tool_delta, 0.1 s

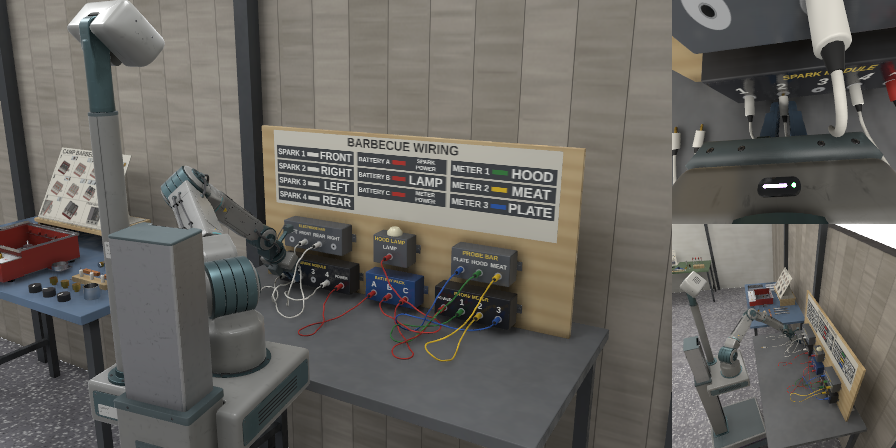R -143 723 2005, 37 75 55, 82 1 -57, 13. Camera 773, 0 27 96, 100 2 0

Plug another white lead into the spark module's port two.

R515500512500503500488
